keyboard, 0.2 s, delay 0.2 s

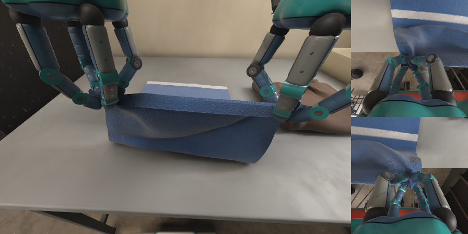R 127 94 116, -1 99 -16, 68 -11 -73, 9, tips 0 -12 118, 10 0 122, 0 11 123, -9 0 123. L -86 90 132, -1 99 -17, 74 12 66, 9, tips 0 12 119, 10 0 123, 0 -10 122, -8 0 123. Base. Head 0 43. Camera 1046, 0 68 73, 100 0 0

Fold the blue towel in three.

R> f14 w6 k3 x9 L> f14 w6 k3 j1 x9
